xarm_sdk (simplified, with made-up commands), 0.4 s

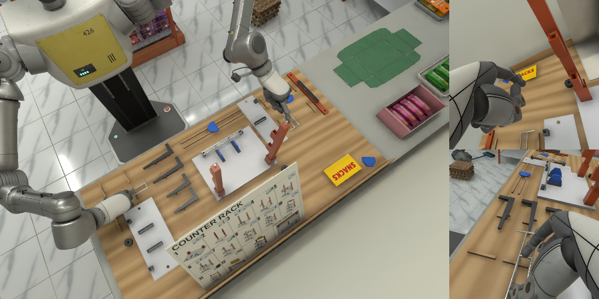R 566 -162 854, -42 -5 -91, 9 99 -9, 29, tips 14 20 134, 17 81 135, 7 49 68, -11 46 60. L 622 448 968, 10 3 -99, -93 -35 -11, 0, tips 27 -85 102, 31 -118 131, 6 -44 70, -11 -41 63. Base. Camera 920 67 1701, -33 19 -92, 54 84 -2
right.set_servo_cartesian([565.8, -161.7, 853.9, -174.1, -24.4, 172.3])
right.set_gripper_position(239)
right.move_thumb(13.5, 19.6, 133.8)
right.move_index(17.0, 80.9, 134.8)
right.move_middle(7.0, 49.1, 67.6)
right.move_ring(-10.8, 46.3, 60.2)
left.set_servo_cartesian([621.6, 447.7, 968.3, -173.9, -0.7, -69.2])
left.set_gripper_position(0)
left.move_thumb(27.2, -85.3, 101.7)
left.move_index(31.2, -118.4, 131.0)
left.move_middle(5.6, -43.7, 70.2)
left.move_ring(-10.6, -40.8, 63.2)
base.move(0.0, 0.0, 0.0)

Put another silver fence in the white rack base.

right.set_servo_cartesian([565.2, -97.3, 893.9, -163.3, -11.3, 164.3])
right.set_gripper_position(117)
right.move_thumb(13.7, 27.6, 132.5)
right.move_index(17.7, 72.0, 133.4)
right.move_middle(7.0, 48.7, 67.9)
right.move_ring(-10.8, 46.3, 60.1)
left.set_servo_cartesian([621.7, 448.1, 967.9, -173.9, -0.7, -69.3])
left.move_thumb(27.6, -85.5, 102.5)
left.move_index(31.3, -117.8, 131.2)
left.move_middle(6.3, -43.9, 68.8)
left.move_ring(-10.6, -40.7, 63.2)
base.move(0.0, 0.1, 0.0)
